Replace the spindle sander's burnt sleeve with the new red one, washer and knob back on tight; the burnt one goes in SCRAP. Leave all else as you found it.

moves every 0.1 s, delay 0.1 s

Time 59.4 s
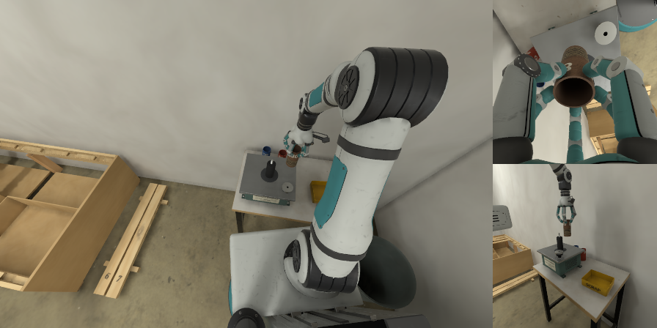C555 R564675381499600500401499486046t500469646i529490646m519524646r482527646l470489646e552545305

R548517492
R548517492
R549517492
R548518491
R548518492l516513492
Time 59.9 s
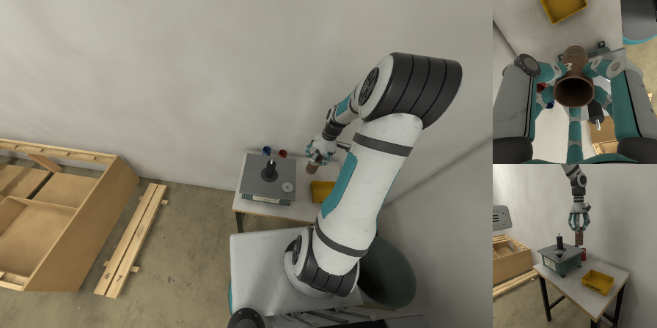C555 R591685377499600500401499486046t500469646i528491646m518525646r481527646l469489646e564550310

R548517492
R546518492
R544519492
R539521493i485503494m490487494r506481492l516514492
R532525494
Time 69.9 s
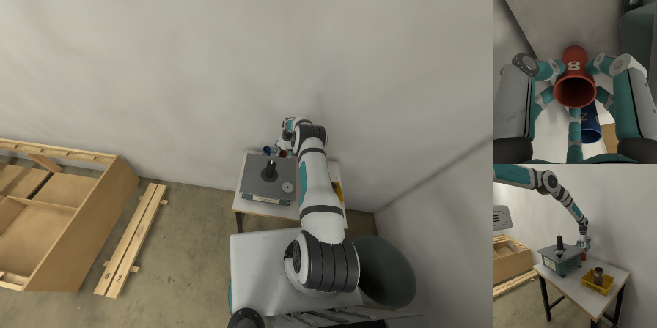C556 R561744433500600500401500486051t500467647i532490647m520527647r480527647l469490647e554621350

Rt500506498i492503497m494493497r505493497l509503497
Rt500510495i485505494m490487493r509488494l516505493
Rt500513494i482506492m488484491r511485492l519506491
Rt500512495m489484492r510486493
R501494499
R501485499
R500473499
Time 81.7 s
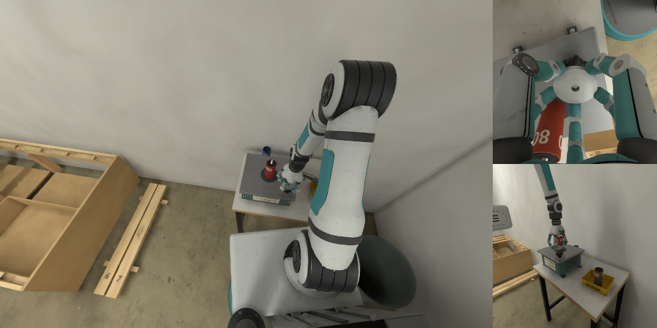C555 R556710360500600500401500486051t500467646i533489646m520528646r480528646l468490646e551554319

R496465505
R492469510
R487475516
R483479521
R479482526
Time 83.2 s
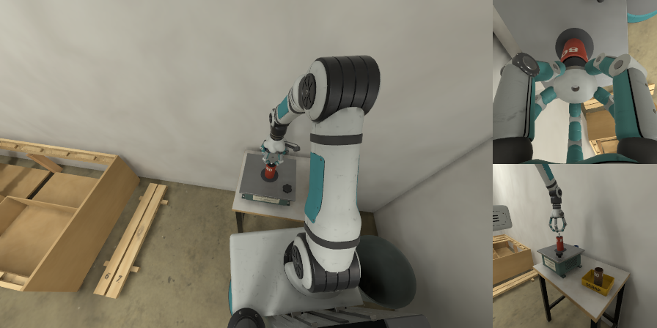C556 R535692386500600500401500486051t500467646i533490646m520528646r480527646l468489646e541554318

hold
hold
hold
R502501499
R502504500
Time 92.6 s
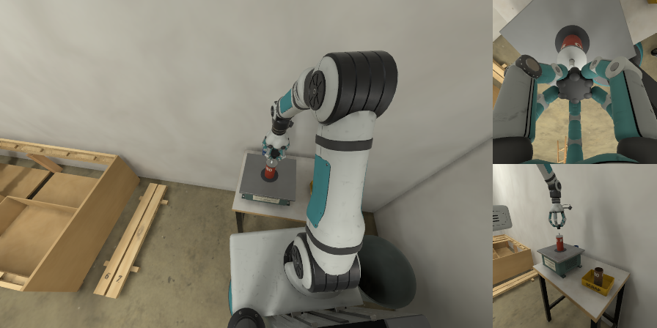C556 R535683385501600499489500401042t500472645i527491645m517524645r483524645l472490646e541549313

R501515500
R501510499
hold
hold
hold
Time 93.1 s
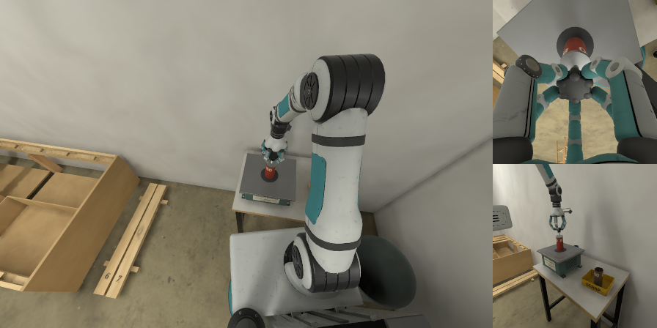C556 R535688386500600500490500400042t500472645i527491645m517524645r483524645l472490646e541551315

hold
R501501499
R501503498
R501504498
R501504498
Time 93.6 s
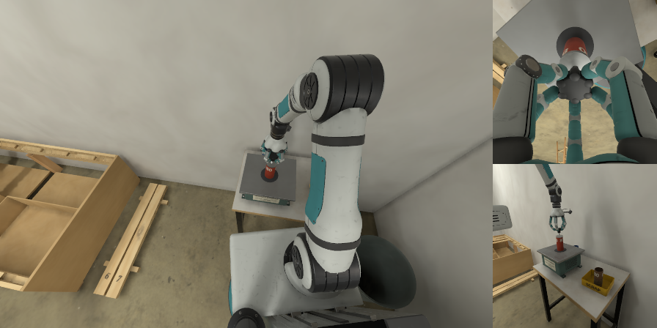C555 R535689386500600500490500400042t500472645i527491645m517524645r483524645l472490646e541552316

R501503499
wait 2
Ri489507495m489489493l515507493
hold
R501502499
R501505499500501500500
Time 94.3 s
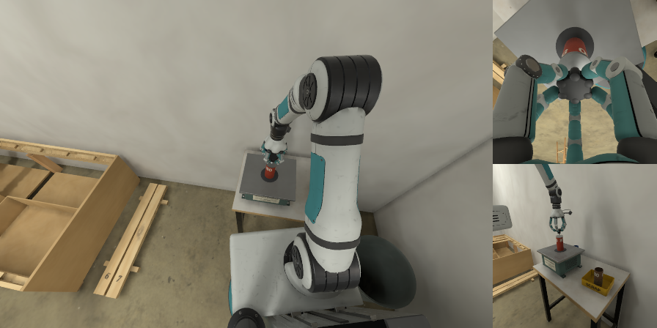C555 R535691386500600500490500400042t500472645i527491645m517524645r483524646l472491646e541553317

R501506499
R501505499500501500500
R501503499500501500500
R501502499500503500500
R501501499500507500500
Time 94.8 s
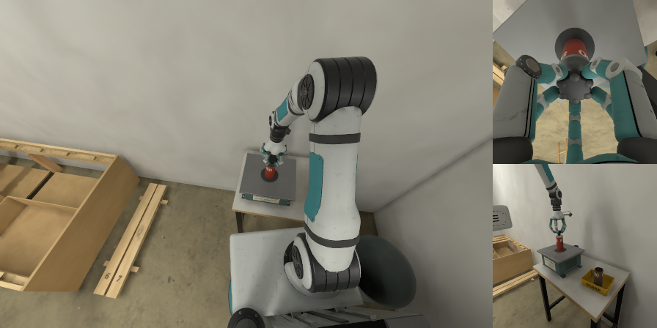C555 R535694386500600500487500401042t500472645i527491645m517525645r483524646l472491646e541554319

R501501499500514500500
R501501499500529500500
R500501499500544500500
R501500499500551500500
R501500499500552500500
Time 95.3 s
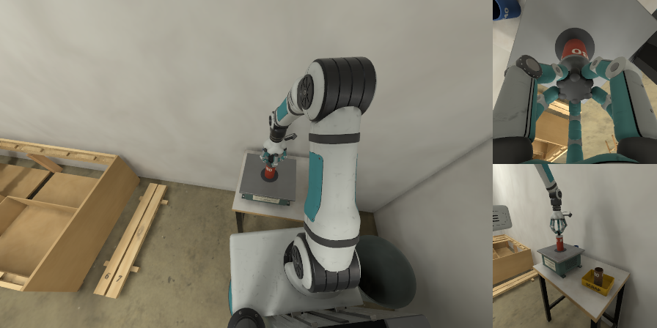C555 R535694386500600500432500427042t500472645i527491645m517524645r483524646l472491646e541554319

R501501500500552500500m488488492r510486492
R501500500500552500500
R501500499500552500500
R501500500500551500500
R501500500500551500500
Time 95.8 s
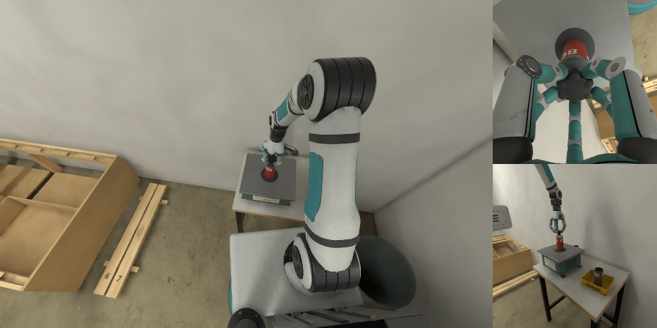C555 R535694386500600500401500517042t500472645i527491645m517524645r483524645l472491646e541554319

R501500499500551500500
R501500499500551500500
R501500500500552500500
R501500499500552500500
R501500499500551500500
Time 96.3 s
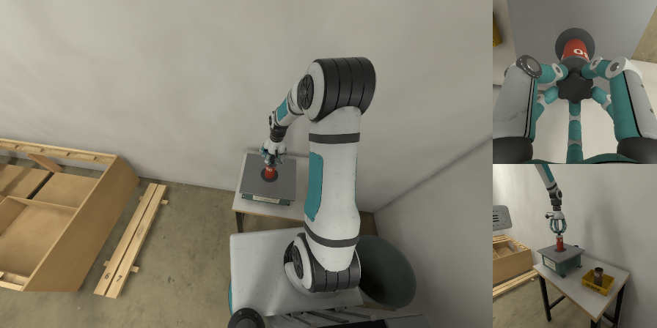C555 R535694386500600500460500592042t500472645i526491645m517524645r483524645l472491646e541554319

R501500499500551500500
R501500499500552500500
R501500499500552500500i490507495m488488493l516507492
R501500499500551500500
R501500499501551500500
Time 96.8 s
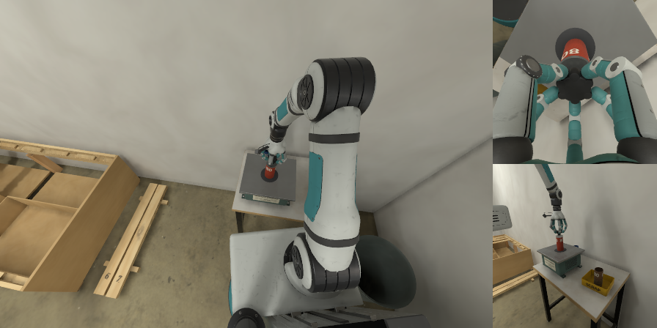C555 R535694386500600500554500584042t500472645i526491645m517524645r483524645l472491646e541554319

R501500499501551500500
R501500499500551500500
R501500499500552500500
R501499499501552500500
R501499499501551500500t500508497i491507496r511486492
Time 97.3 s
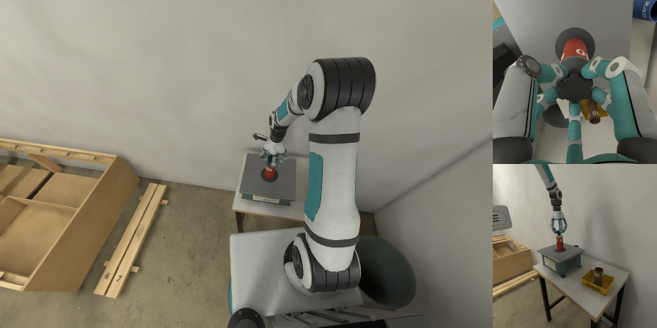C555 R535694386500600500600500502042t500472645i526491645m517524645r483524645l472491646e541554319

R501500499500551500500
R501499499500551500500
R500499499500552500500
R500500499501552500500
R501499499501551500500
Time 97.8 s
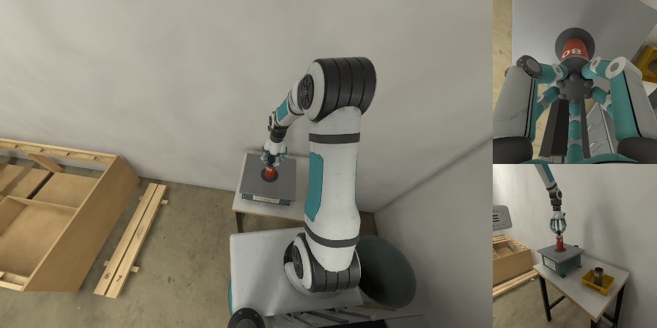C555 R535694386500600500557500418042t500473645i527491645m517524645r483524645l472491645e541554319

R501499499500537500500
R501499499500517500500
R501499499500504500500
hold
Rt500507497i491506496m488488493r510486493l516506493
R501499499500499500500t500503498i496504498m494495497r505493497l508503497
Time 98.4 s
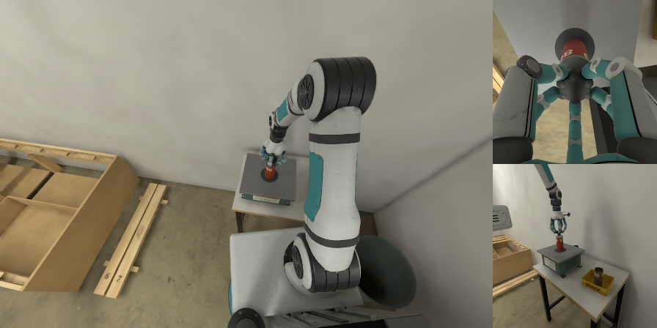C556 R535694386500600500526500403042t500472645i527491645m517524645r483524645l472491646e541554319

R501499499500498500500t500499500i500500501m500500501r501500500l500501500
R501499499500498500500i501500500m500501500r500501500l499500500
R501500499500498500500m501500500
R501500499500497500500t500499500i501500500m500500499r500500499l500500499
R501499499500496500500t500498500i502500500m501501500r500501500l499500500
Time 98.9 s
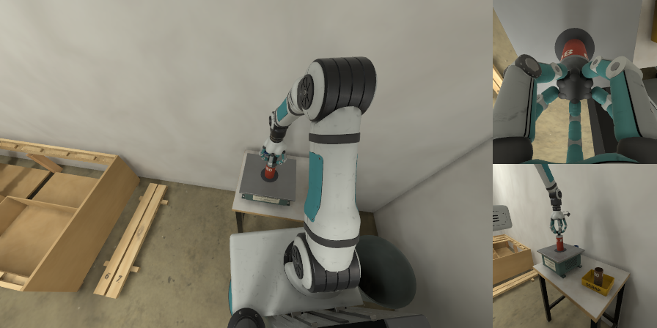C555 R535694386500600500529500404046t500471645i528491646m518526646r482526646l470490646e541554319

R501499500500492500500t500494500i505498500m503504500r498504500l495499500
R501499500500486500500t500493500i506498500m504505500r496505500l494499500
R501499499500474500500t500495501i505498501m503504501
R501499499500460501500t500497501i504499501m501501501r498502501l497499501
R501499499500452501500l499499501
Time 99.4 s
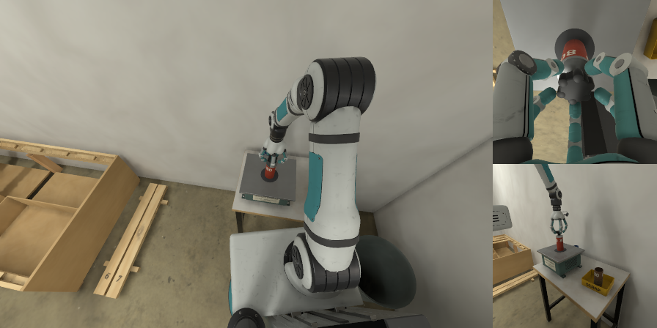C556 R535694386500600500559500419058t500464646i534489646m522531646r478530646l465489646e541554319

R502499499500450500500
R501499499500449500500
R501499499500449500500
R501499499500450500500
R501499499500450501500
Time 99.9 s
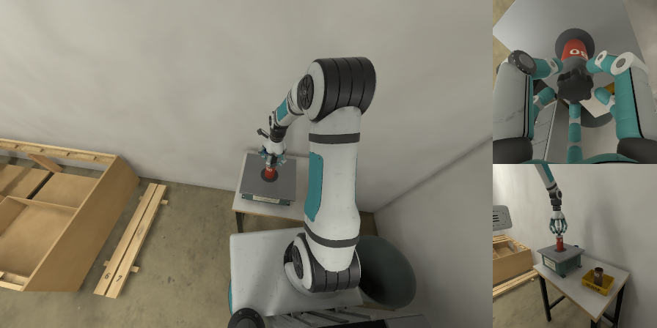C556 R535694386501600500600499502059t500463646i535488646m522530647r478531647l464488647e541554319

R501499499500449501500
R501499499500449500500
R501499499500450500500
R501499499500450500500
R501499499500450500500
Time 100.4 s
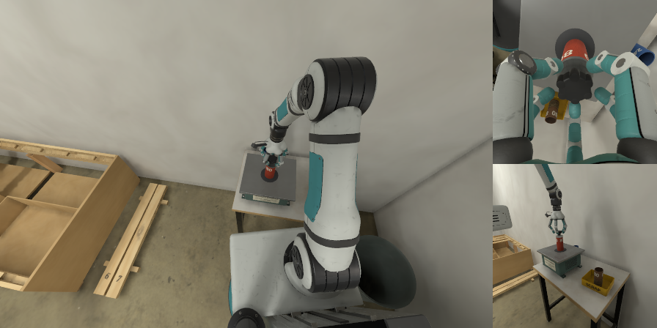C555 R535694386500600500555500584059t500463646i535488646m522530647r478531647l464488647e541554319

R501499499500449500500
R501499499500449500500
R501500499500450500500
R501500499500450500500
R501499499500449500500
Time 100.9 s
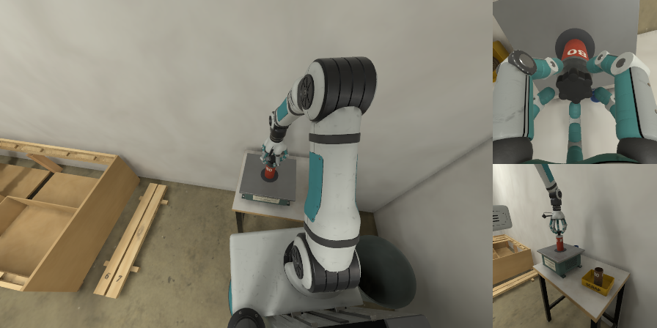C555 R535694386500600500462500593059t500463646i535488646m522530647r478531647l464488647e541554319

R501499499500449500500
R501499499500450500500
R501499499500450500500
R501499500500449500500
R501499499500449500500
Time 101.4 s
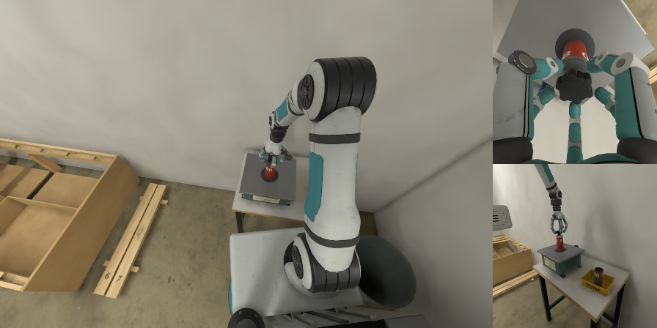C555 R535694386500600500402500521059t500463646i535488646m522530647r478531647l464488647e541554319

R501499499500450500500
R501499499500450500500
R501499499500449500500
R501499499500449500500
R501499499500450500500
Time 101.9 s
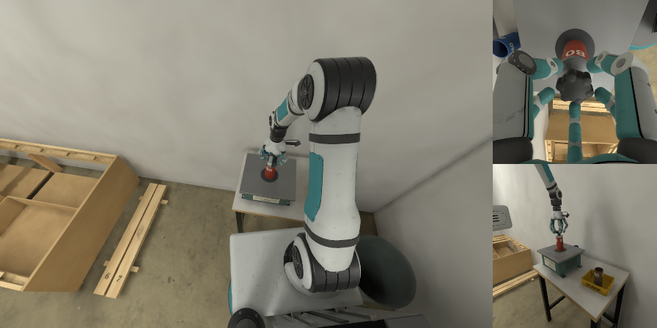C556 R535694386500600500428500431059t500463646i535488646m522530647r478531647l464488647e541554319

R501499499500450500500
R501499499500456500500
R501499499500475500500
hold
hold
